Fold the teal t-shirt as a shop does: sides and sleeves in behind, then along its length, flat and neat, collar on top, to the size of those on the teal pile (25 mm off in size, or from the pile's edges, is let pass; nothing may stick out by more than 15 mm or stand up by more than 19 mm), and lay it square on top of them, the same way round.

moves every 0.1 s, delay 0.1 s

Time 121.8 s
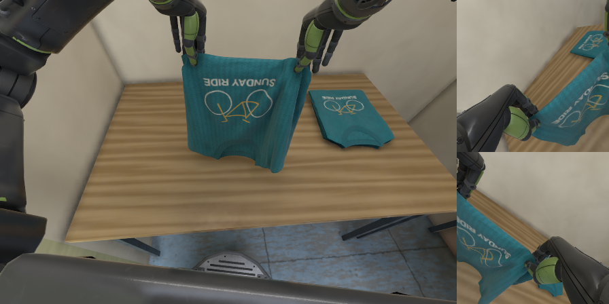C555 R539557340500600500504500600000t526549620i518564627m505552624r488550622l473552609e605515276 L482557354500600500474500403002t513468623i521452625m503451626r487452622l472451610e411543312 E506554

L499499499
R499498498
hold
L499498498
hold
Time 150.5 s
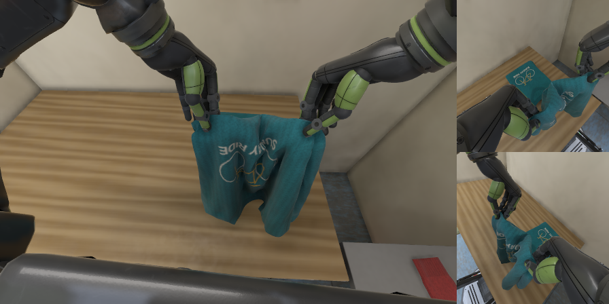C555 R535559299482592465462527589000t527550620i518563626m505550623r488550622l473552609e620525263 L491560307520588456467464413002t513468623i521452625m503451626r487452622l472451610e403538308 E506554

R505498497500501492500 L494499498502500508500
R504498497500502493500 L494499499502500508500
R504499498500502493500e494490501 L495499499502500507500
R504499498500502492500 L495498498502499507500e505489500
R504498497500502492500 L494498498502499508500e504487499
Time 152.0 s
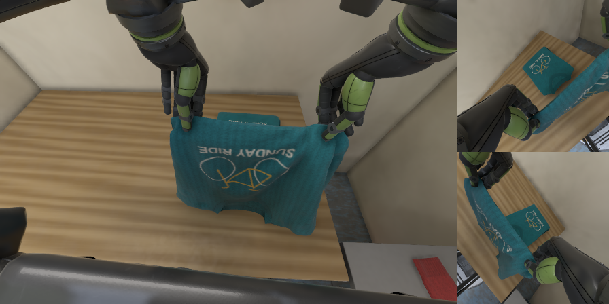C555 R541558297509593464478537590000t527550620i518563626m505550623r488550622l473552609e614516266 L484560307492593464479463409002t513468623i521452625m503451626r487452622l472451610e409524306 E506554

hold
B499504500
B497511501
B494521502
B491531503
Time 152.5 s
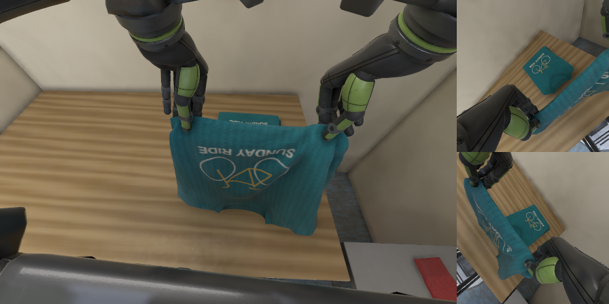C555 R541559297508593464478537590000t527550620i518563626m505550623r488550622l473552609e610515265 L484560307492593464480463409002t513468623i521452625m503451626r487452622l472451610e405524306 E506554

B488539504
B486546504
B485551504
B483556505
B482560505
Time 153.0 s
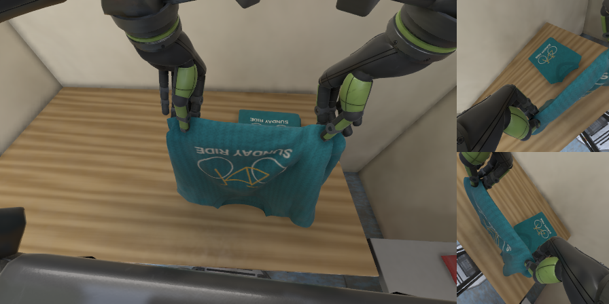C555 R541558297509593464478537590000t527550620i518563626m505550623r488550622l473552609e613515266 L483560307492593464479463409002t513468623i521452625m503451626r487452622l472451610e408524306 E506554

B482561505
B481561506
B481560506
B483558505
B485553504
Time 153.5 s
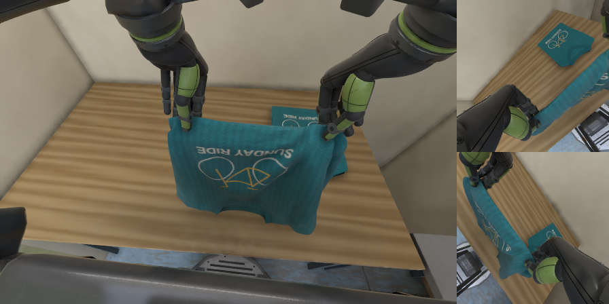C555 R542558297509593464478537590000t527550620i518563626m505550623r488550622l473552609e611516265 L484560307492593464479463409002t513468623i521452625m503451626r487452622l472451610e406524306 E506554

B485548504
B487540504
B490533503
B493524502
B496515501
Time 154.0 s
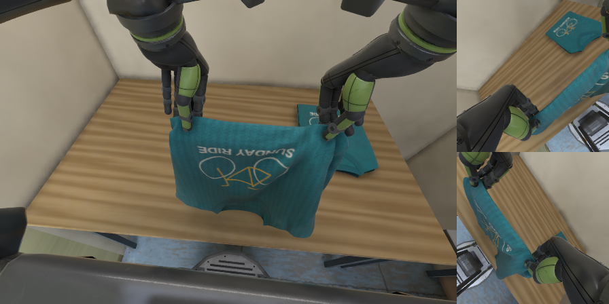C555 R542558297509593464478537590000t527550620i518563626m505550623r488550622l473552609e615516265 L485560307493593464479463409002t513468623i521452625m503451626r487452622l472451610e409524307 E506554

B498506501
hold
hold
hold
hold
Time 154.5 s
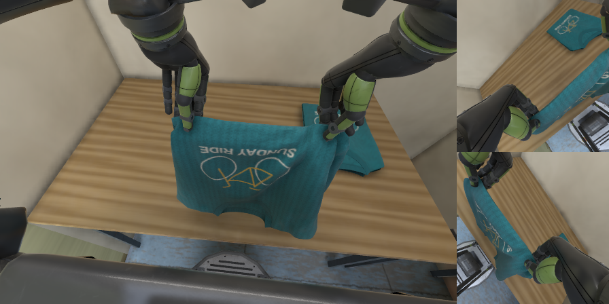C555 R541558297508593464478537590000t527550620i518563626m505550623r488550622l473552609e613516265 L484560307492593464479463409002t513468623i521452625m503451626r487452622l472451610e408524306 E506554

hold
hold
hold
hold
hold
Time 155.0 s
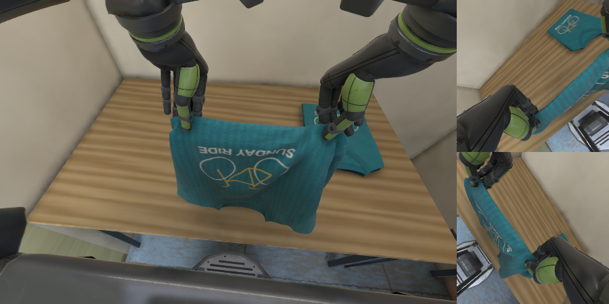C555 R541558297509593464478537590000t527550620i518563626m505550623r488550622l473552609e614516266 L484560307492593464479463409002t513468623i521452625m503451626r487452622l472451610e409524306 E506554

hold
hold
hold
hold
hold
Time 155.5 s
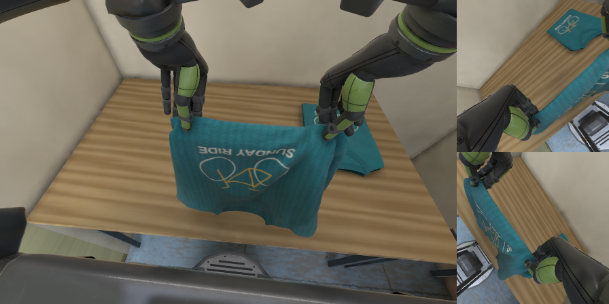C555 R541558297509593464478537590000t527550620i518563626m505550623r488550622l473552609e614516265 L484560307492593464479463409002t513468623i521452625m503451626r487452622l472451610e409524306 E506554

hold
hold
hold
hold
hold
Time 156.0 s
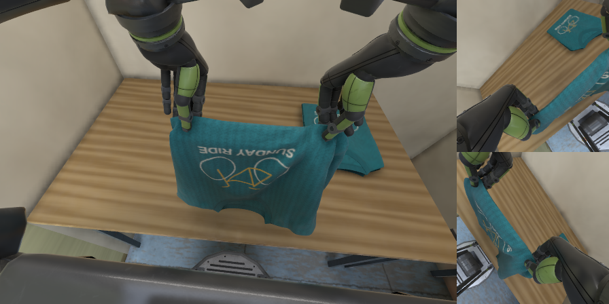C555 R541558297509593464478537590000t527550620i518563626m505550623r488550622l473552609e614516265 L484560307492593464479463409002t513468623i521452625m503451626r487452622l472451610e409524306 E506554

hold
hold
hold
hold
hold
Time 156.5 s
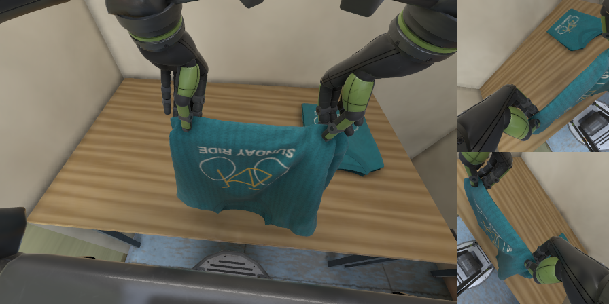C555 R541558297509593464478537590000t527550620i518563626m505550623r488550622l473552609e614516265 L484560307492593464479463409002t513468623i521452625m503451626r487452622l472451610e409524306 E506554

hold
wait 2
R500501502 L500501502
R500503506501501500500 L500503506501500500500
R501505511 L500505511
R502507514502501500500 L500507514501500500500
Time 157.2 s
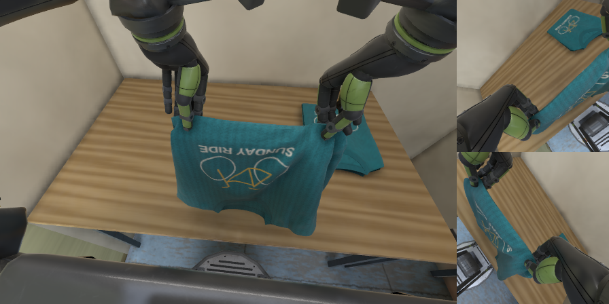C555 R542560299508593465479536591000t527550620i518563626m505550623r488550622l473552609e614517267 L484561309492593465479464409002t513468623i521452625m503451626r487452622l472451610e409526307 E506554

R502510518502502500500 L500509518502499500500
R502513522502503500500 L500512522503499499500
R503515526503503501500 L501515526503500499500
R503518528504503501500e499508508 L501518528504500500500
R503522530504503501500e498509509 L501521530504500500500
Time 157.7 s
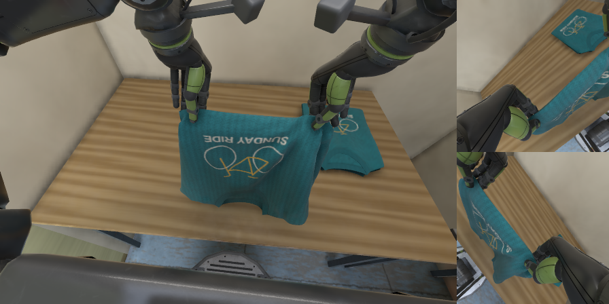C555 R543567312506595468482532593000t527550620i518563626m505550623r488550622l473552609e613521271 L485568322493595468480467408002t513468623i521452625m503451626r487452622l472451610e409531309 E506554

R503524530505502501500e498511510 L501523530505500499500
R503526530505502500500 L501526530505500499500
R503527530505502500500 L501527529505500499500
R503529529506501501500 L502528529505500499500
R502530528506501501500 L502529528506500499500
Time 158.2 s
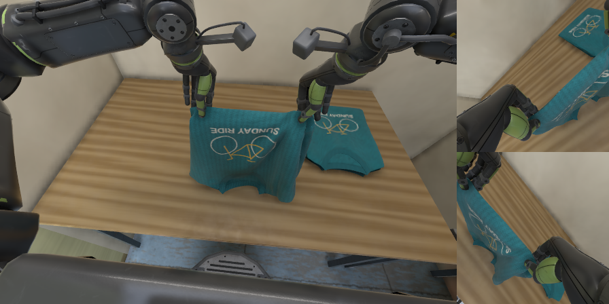C555 R545582329504597475486525596000t527550620i518563627m505550623r488550622l473552609e612528277 L486582339494597475479475405002t513468623i521452625m503451626r487452622l472451610e410540312 E506554

R502531527505502501500 L502530527506500499500e503516504
R503530527505502501500 L501530527505500499500e502514503
R503531528506502501500 L501531528505500498500
R502530528506502500500 L502531528505500498500
R502531528505502500500 L502531528505500499500
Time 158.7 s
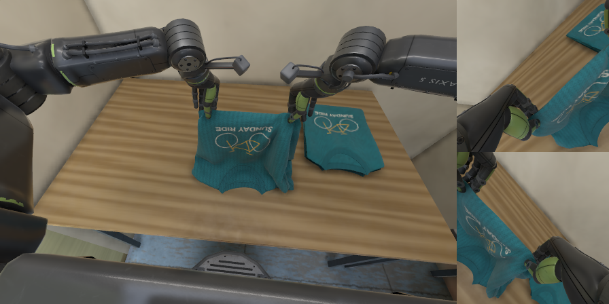C555 R547599345502599484488516598000t527550620i518563627m505550623r488550622l473552609e610537283 L488600355497599484479484404002t513468623i521452625m503451626r487452622l472451610e412549314 E506554

R503530528505501501500 L502530528506500499500
R503530528506501501500e491517512 L501529528506500499500
R503529528506502501500e488515513 L501528528505500499500
R502529529506502501500 L502528529506500499500
R503529529506501500500 L502528529506499498500e514516504
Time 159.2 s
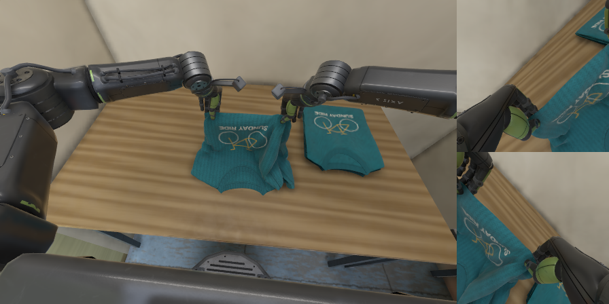C555 R548616361501600493490507599000t527551619i518563627m505550623r488550622l473552609e604546290 L489616372498600493479493403002t513468623i521452625m503451627r487452622l472451610e417559316 E506554

R503528530506501500500 L502528529506499498500e516515504
R502528530506501501500 L502528529506500499500
R502528530506501501500 L502528529506500499500
R503528529506501501500 L502527529506500498500
R503526528506501501500 L502525528506500498500
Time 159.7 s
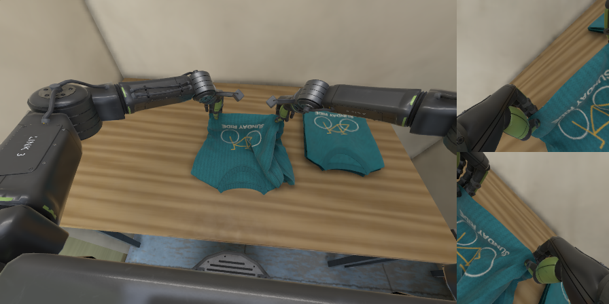C555 R550633378500600503491497600000t527551619i518563627m505550623r488550622l473552609e596558296 L490633388500600503479503402002t513467623i521451625m503450627r487452622l472451610e427568317 E506554

R502524526506502500500 L502523526505500499500
R502521523505502500500 L502520523505500499500
R502518521504501500500 L502518520505500499500
R501515517504501501500 L501514516504500499500
R501512513504501501500 L501511513503500499500
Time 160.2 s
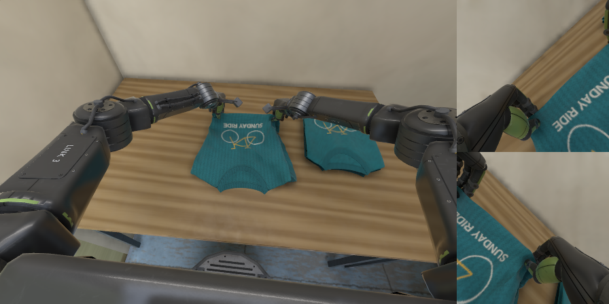C555 R551645390500600510493490599000t527551619i518563627m505550623r488550622l473552609e587567300 L491644401502599510479510403002t513467623i521451625m503450627r487452622l472451610e437575317 E506554

R501508509 L501507509
R500504506502500500500 L500505505502499499500
R500501503 L499502502
L499499500501500500500
R500499498
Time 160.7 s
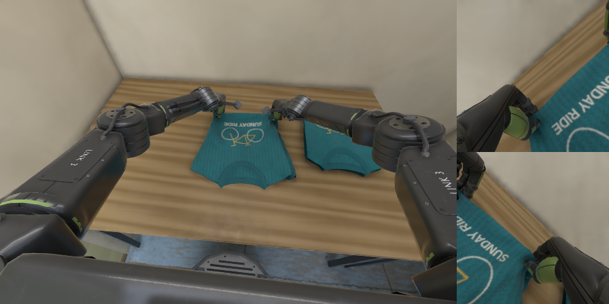C555 R552649396499599514493486599000t527551619i518563627m505550623r488550622l473552609e581572301 L492649406503599513479514403002t513467623i521451625m503450627r487452622l472451610e445579316 E506554

L500498498
hold
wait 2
R500498497
hold
hold
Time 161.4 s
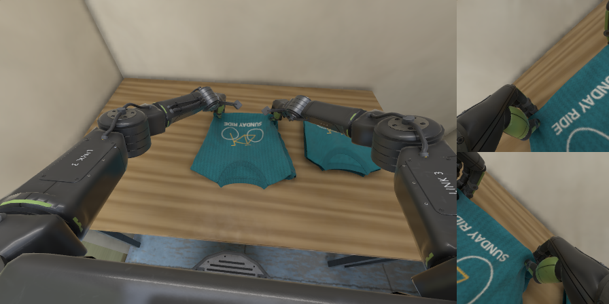C555 R552649396499599514493486599000t527551619i518563627m505550623r488550622l473552609e581572301 L492649407503599514479514403002t513467623i521451625m503450627r487452622l472451610e445579316 E506554

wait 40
Rt494525484i502472488m500493497r500501500 Lt507462481i497524487m502514492r501500500l500499500
Rt492508495i502484494m499505500r499510501l498510502 Lt504476491i499508496m501501497r499490501l498492501
R500498498t489478505i502506499m499523503r499524501l498521502 Lt502502500i500484501m500485500r498475502l498475501
Rt488461505i501518499m499527502r500526500l500528500 Lt501519502i500473501m500473499r500475500l500473500
Rt489459504i503521499m500520501r501517499l501521499 Lt501524502i499475500m500478499l502479499
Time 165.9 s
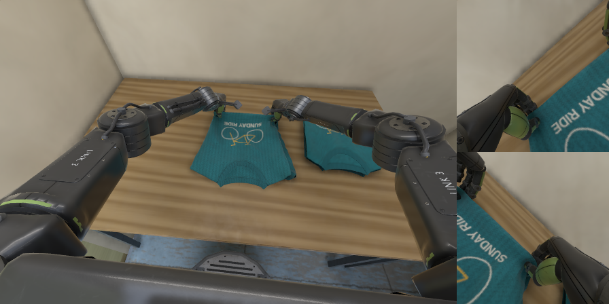C555 R552649396499599514493486599023t518532624i519570626m504570626r487572623l471573611e581572301 L492649407503599514479514403020t515470624i522436626m504435627r486430623l470429611e445579316 E506554

Rt496476500i502514499m500514499r501511499l501512498 Li499482498m500484498r502491498l502490499
R499499498t499493500i501504500m500507500r500507499l501505499 L500498498t500506500i500493499m500494499r501494499l501494499
Li500498500m500498500l501497499
Rm500501500 Lt500499499
Rt500501500 Lt500499500
hold
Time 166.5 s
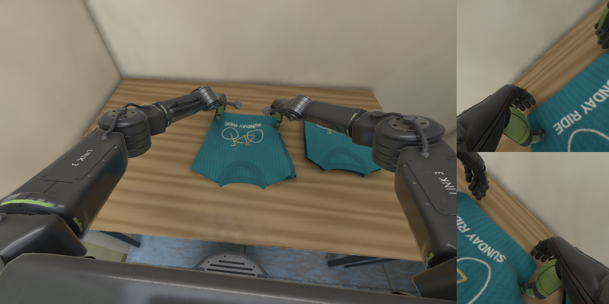C555 R552649396499599514493486599057t515510625i521583626m504583625r487584621l472586609e581572301 L492649407503599514479514403052t515487625i521420626m504420625r488420622l472418609e445579316 E506554

R500498498
R500497498 L499498498
L499497498
R500496498 L499496499
R500496498 L499495499
R501495498 L499495498
R501494498 L498494498
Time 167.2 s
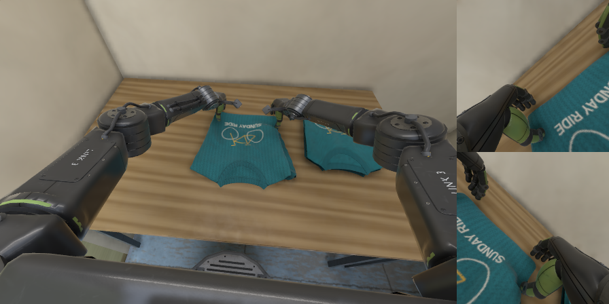C555 R552648396499599514493486599057t515511625i521583626m504583625r487584621l472586609e582571301 L492648407503599514479514403052t515487625i521420626m504420625r488420622l472418609e445578316 E506554

R500493498 L498493498
R500492498 L498492498
R500491498500501500500 L498491497
R500488497499502500500 L498487496499501500500e496491503
R500485495498503500500 L497483495498501500500
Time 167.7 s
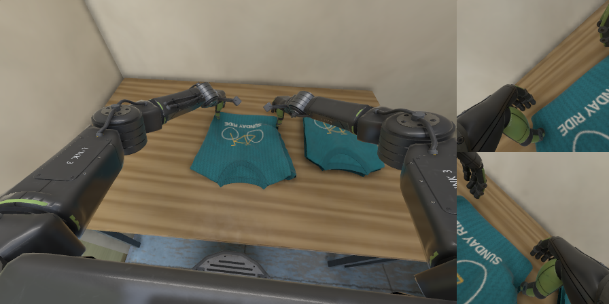C555 R553645396499599514494486599057t515511625i521583626m504583625r487584621l472586609e583568301 L491644407503599514479514403052t515487625i521420626m504420625r488420622l472418609e442576317 E506554

R500481492498503499500 L496478494498501500500
R499479491499503499500 L496478491499502500500
R499480489499503500500 L495481490499502500500
R500482487498504500500 L495488487498502501500
R500484484497506500500 L494492482498502501500
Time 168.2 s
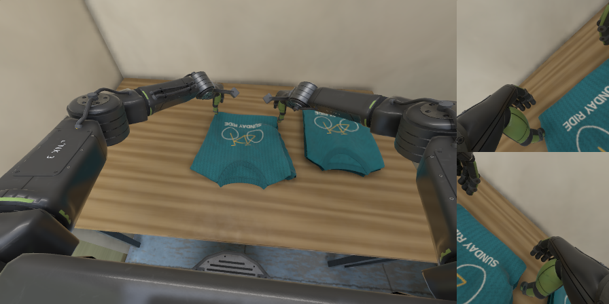C555 R553636393500599511499489599057t515511625i521583626m504583625r487584621l472586609e588562300 L489635404503599511476511404052t515486625i521420626m504420625r488420622l472418609e435571318 E506554

R501486479497507500500 L492496476498502500500
R501487473497507501500 L490498469498502500500
R501488468497507501500 L489498463498502500500e470495492
R502488465497508500500 L488498458498502501500e470493491
R502490463497508500500 L488498457498502501500
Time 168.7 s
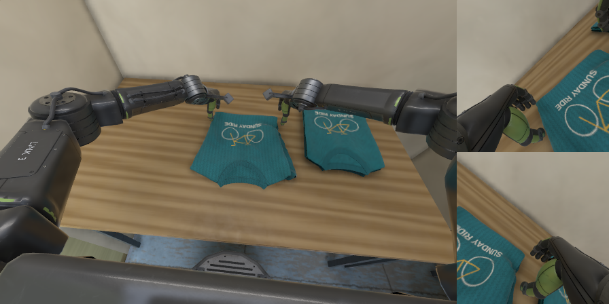C555 R553628379500600506513494599057t515511625i521583626m504583625r487584621l472586609e598555295 L484633388502600508472508404052t515486625i521420626m504420625r488420622l472418609e416567314 E506554

R501491462496508500500 L489499458497502500500
R500491463496507500500 L490499461497502500500
R499491465497507500500 L491499466498502501500
R498493466498508500500 L492501469498501501500
R497493467498508500500 L493503473498501501500
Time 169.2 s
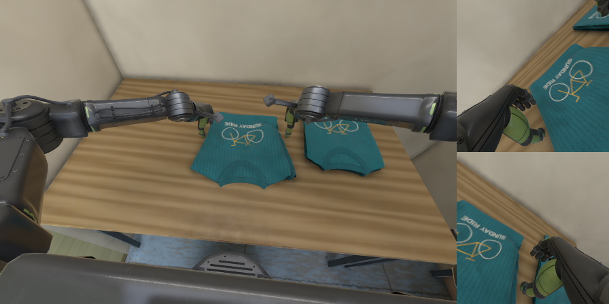C555 R553624359501600501528499596057t515511625i521583626m504583625r487584621l472586609e605551290 L479633367501600504469504405052t515486625i521420626m504420625r488420622l472418609e403567307 E506554

R497493468499508500500 L493505475498502500500e488499492
R497493468500508500500 L493507477e490499493
R497494469500507500500 L494509479499502500500
R497495471499507500500 L495511481
R497496474499506500500e500496500 L496510484499501500500
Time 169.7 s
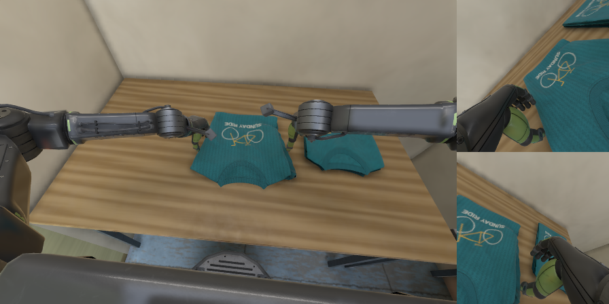C555 R552621344500600501541499591057t515511625i521583626m504583625r487584621l472586609e608550288 L475636356501600502466502406052t515486625i521420626m504420625r488420622l472418609e398568304 E506554

R498496477499505500500 L497510486499501501500
R499496480500505500500 L497509489499501501500
R499497484500504500500 L498508491499501500500
R499498487499503500500 L499505493
R499499489499502500500 L499504495
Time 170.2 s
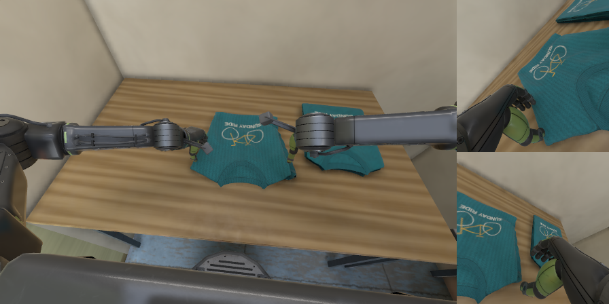C555 R550619332500600500550500586057t515511625i521583626m504583625r487584621l472586609e608549288 L473642349500600500464500407052t515486625i521420626m504420625r488420622l472418609e396571301 E506554

R499499492500501500500 L499503496
hold
hold
R500499499
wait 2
L500501499500501500500
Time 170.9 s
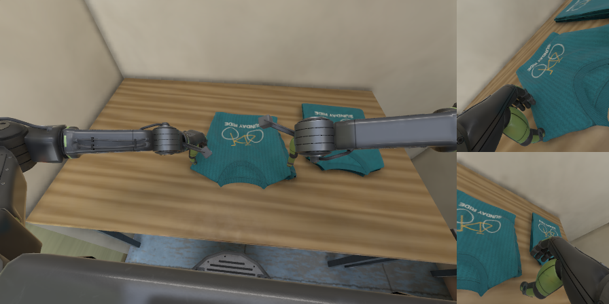C555 R550619330500600500551500586057t515511625i521583626m504583625r487584621l472586609e608549288 L473644348500600500464500407052t515486625i521420626m504420625r488420622l472418609e395571301 E506554

L500505499
L500509499
L500510500
L500510500
L500510499501500500500
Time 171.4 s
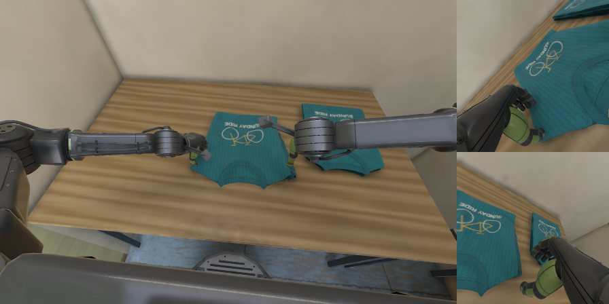C555 R550619330500600500551500586057t515511625i521583626m504583625r487584621l472586609e608549288 L473648348500600500464500407052t515486625i521420626m504420625r488420622l472418609e396574301 E506554

L500509499
L500507499
hold
hold
hold
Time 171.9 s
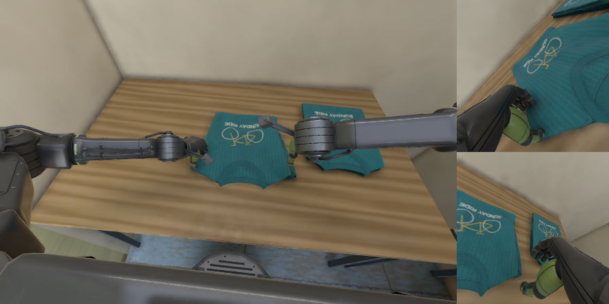C555 R550619330500600500551500586057t515511625i521583626m504583625r487584621l472586609e608549288 L473652348500600501464501407052t515486625i521420626m504420625r488420622l472418609e397576300 E506554

L500499499
L500501499
L500502499
L500503499
L500503499
L500502499
L500502499
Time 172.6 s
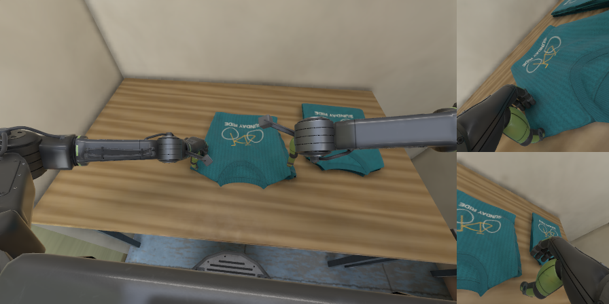C555 R550619330500600500551500586057t515511625i521583626m504583625r487584621l472586609e608549288 L473653348500600501464501407052t515486625i521420626m504420625r488420622l472418609e397577300 E506554

L500503499
L500503499
hold
L500502498
hold
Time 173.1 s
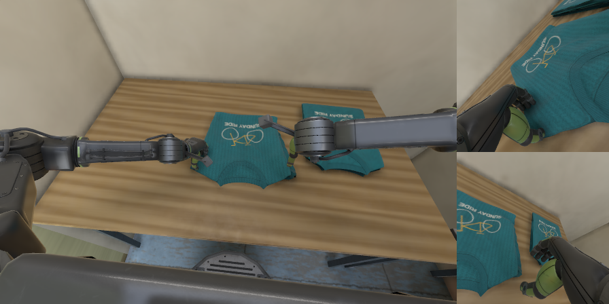C555 R550619330500600500551500586057t515511625i521583626m504583625r487584621l472586609e608549288 L473654349501600501464502407052t515486625i521420625m504420625r488420622l472418609e397578300 E506554

hold
L500503498
hold
Li501500500
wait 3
Lt500495500i500505500m500505500r500505500l500506500
L499502498501500500500
L499502497502500499500t500495500m500505500r500505500l500505500
Lt500495500i500505500m500505500r500505500l500506500
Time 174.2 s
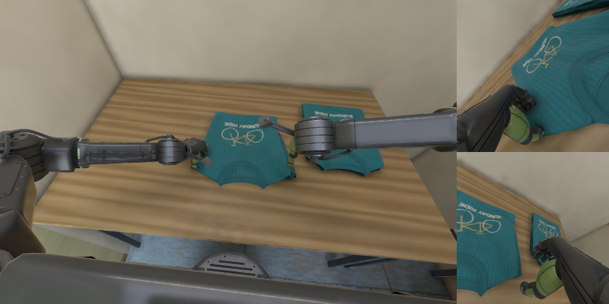C555 R550619330500600500551500586057t515511625i521583626m504583625r487584621l472586609e608549288 L473654349501600503464504407044t515483625i521423625m504424625r488424622l472423609e397578300 E506554

L500503497t500495500m500505500r500505500
L500503498t500495500i500505500m500505500r500505500l500505500
Lt500495500i500505500m500506500r500505500l500505500
Lt500494500i500505500m500506500r500505500l500505500
Lt500494500i500505500m500506500r500505500l500505500
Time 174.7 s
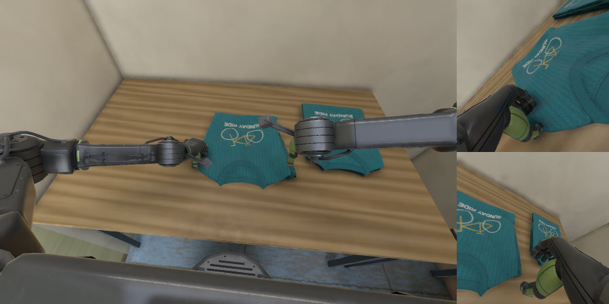C555 R550619330500600500551500586057t515511625i521583626m504583625r487584621l472586609e608549288 L473655349502600504464505407031t515475625i521426626m504432626r488433622l472432609e397579299 E506554

Lt500494500i500506500m500506500r500505500l500505500
Lt500494499i500506500m500507499r500505500l500505500
Lt500494499i500506500m500507499r500505500l500505500
Lt500494499i500507499m500507499r500505500l500505500
Lt500496500i500507500m500506500r500505500l500505500
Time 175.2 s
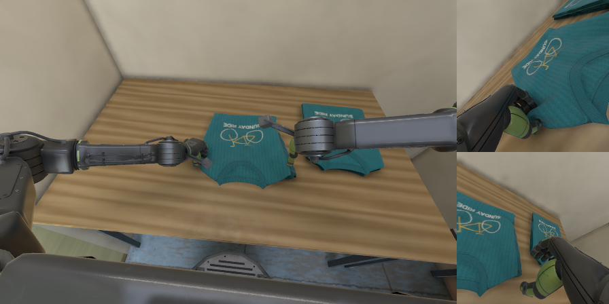C555 R550619330500600500551500586057t515511625i521583626m504583625r487584621l472586609e608549288 L473654349502600505464505407017t515467624i521432626m504440626r488441622l472440609e396579299 E506554

Lt500496500i500506500m500506499r500505500l501505500
Lt500496500i500501500m500507499r500506500l501505500
L498503497t500494500m500507499r500506500l500505500
Lt500494499m500507499r500506500l500505500
Lt500492499m501502498r500505500l500505500
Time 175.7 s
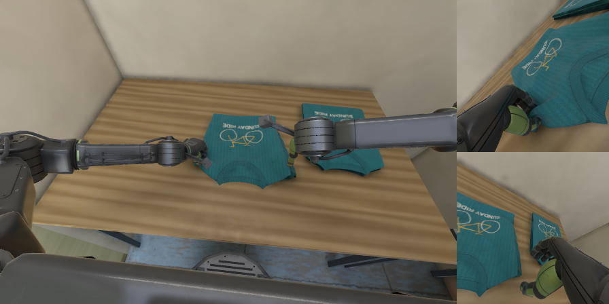C555 R550619330500600500551500586057t515511625i521583626m504583625r487584621l472586609e608549288 L473654349502600504464505407011t516464625i521434626m503444627r488449622l472448609e396579299 E506554

L499503497t499492499
Lt501486495i500508498m501508497r500497499l500496500
Lt503471486i500517495m501513495
Lt505459475i499524491m501518492
Lt505460475i499522491
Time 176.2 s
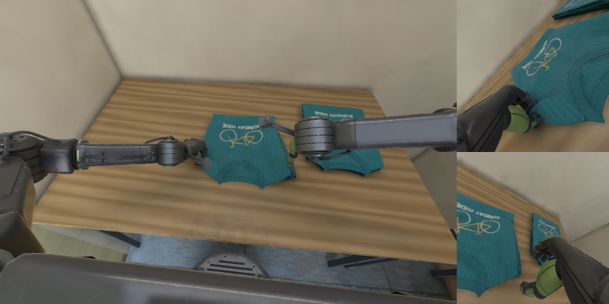C555 R550619330500600500551500586057t515511625i521583626m504583625r487584621l472586609e608549288 L473654349502600504464505407002t517457624i520438625m504444627r488448621l472446609e396579299 E506554

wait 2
L499499498
L499494498
L499487498
L500481499500500501500
L500478500
